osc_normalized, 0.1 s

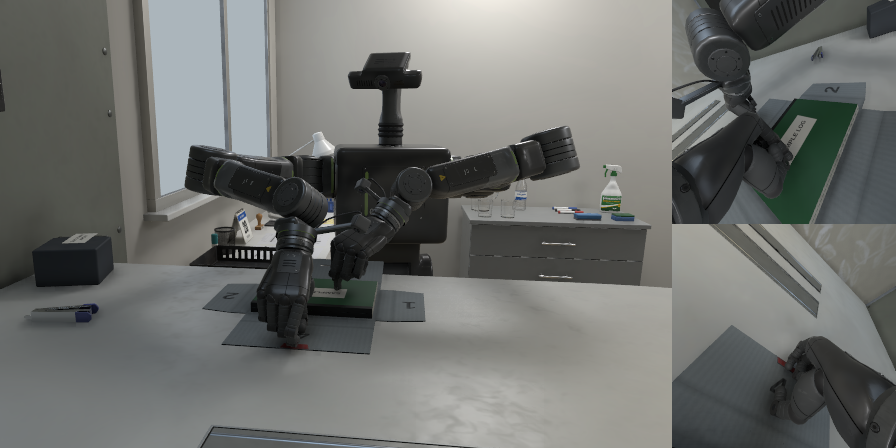R 619 -221 -1, 0 -1 -100, 99 -17 1, 15, tips 17 25 107, 17 67 107, 6 44 74, -10 40 66, -22 39 59. L 445 -150 31, -4 -26 -96, -67 72 -17, 0, tips 21 -44 81, 18 -45 124, 6 -43 74, -10 -40 67, -22 -38 60. Camera 1375 -188 346, -98 3 -21, 3 100 0

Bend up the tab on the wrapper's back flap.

[-0.002, 0.002, 0.001, 0.000, 0.000, 0.000, 0.66, 0.000, 0.000, 0.000, -0.004, 0.007, 0.002, 0.000, 0.000, 0.000, 0.000, 0.000, 0.000, 0.000, 0.000, 0.000, -0.002, 0.002, 0.001, 0.000, 0.000, 0.000, 1.00, 0.000, 0.000, 0.000, 0.000, -0.008, 0.001, 0.000, 0.000, 0.000, 0.000, 0.000, 0.000, 0.000, 0.000, 0.000]
